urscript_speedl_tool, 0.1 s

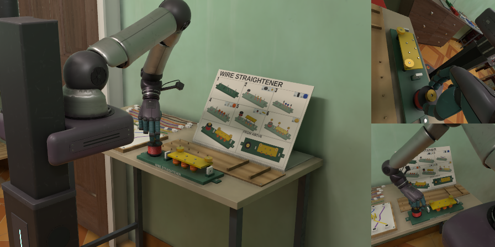R -105 564 1626, 0 100 0, 1 0 -100, 39, tips 15 20 125, 24 74 126, 6 74 126, -10 40 66, -22 39 59. Base. Camera 632, 0 30 95, 100 0 0

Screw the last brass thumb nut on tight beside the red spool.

speedl(in_tool([0.000, 0.000, 0.000, 0.00, 0.00, 0.00]), a=5)
rq_move(151)
set_thumb([0.000, 0.000, 0.000])
set_index([0.000, 0.000, 0.000])
set_middle([0.000, 0.000, 0.000])
set_ring([0.000, 0.000, 0.000])
set_little([0.000, 0.000, 0.000])
set_base([0.000, 0.000, 0.00])
